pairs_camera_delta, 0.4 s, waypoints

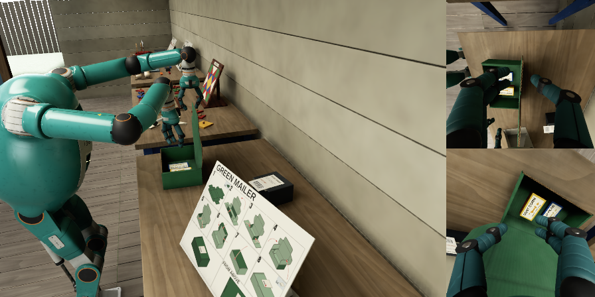R -189 -26 1313, 14 87 48, -66 -28 70, 46, tips 0 -31 144, 12 32 146, -12 32 146. L -152 -200 1527, 0 90 43, 98 -8 17, 34, tips 0 26 145, 12 -25 147, -12 -25 147. Base. Camera 1500, -3 -91 -42

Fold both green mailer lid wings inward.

R: position x=+21 y=-25 z=-54 rotation rx=-4.2 ry=-29.2 rz=-10.9 grip=-8 thumb thumb_x=+0 thumb_y=+2 thumb_z=+1 index index_x=+0 index_y=-4 index_z=+1 middle middle_x=+0 middle_y=-4 middle_z=+1 | L: position x=+0 y=+0 z=+0 grip=-1 thumb thumb_x=+0 thumb_y=-1 thumb_z=-1 index index_x=+0 index_y=+0 index_z=+0 middle middle_x=+0 middle_y=+0 middle_z=+0 | base forward=+0 left=+0 turn_left=+0.0
